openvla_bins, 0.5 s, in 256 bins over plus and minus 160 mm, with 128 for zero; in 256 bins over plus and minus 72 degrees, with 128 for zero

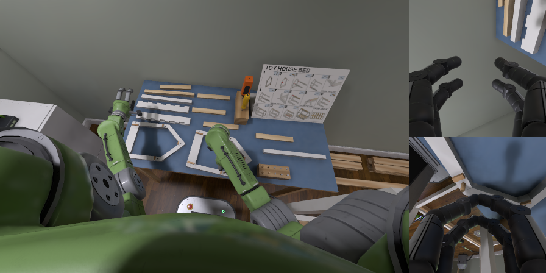R 119 148 781, 29 58 76, 57 -74 36, 0, tips 18 -3 144, 18 6 144, -18 5 146, -18 -4 146. L -383 -200 821, -6 -72 69, -18 69 70, 45, tips 18 30 147, 18 -31 147, -18 -31 147, -18 30 147. Base. Camera 840, 0 -44 -90

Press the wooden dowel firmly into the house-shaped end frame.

125 137 128 128 128 129 0 128 98 150 128 167 163 128 166 166 128 90 167 128 128 128 128 128 128 92 128 128 128 128 128 128 128 128 128 128 128 128 128 128 128
